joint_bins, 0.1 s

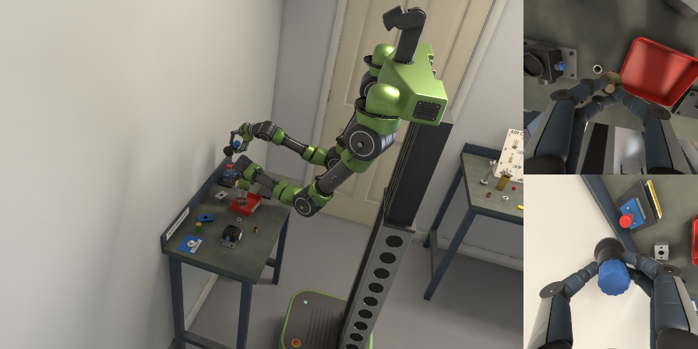R joints 0 7 102 -32 -42 -133, 676 -267 1103, 56 -5 -83, -71 50 -50, 29, tips 0 -23 144, 12 23 146, -12 21 145. L joints -25 19 75 32 -78 114, 542 -41 965, -1 8 -100, 3 -100 -8, 0, tips 0 10 143, 12 -13 146, -12 3 142. Torso joints 809. Base. Camera 173 1297 2094, 18 -80 -57, -96 -27 9

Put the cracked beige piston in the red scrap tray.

128 128 128 128 128 128 28 128 128 128 128 128 128 128 128 128 122 134 113 129 137 124 0 128 128 128 128 128 128 128 127 129 128 128 128 128
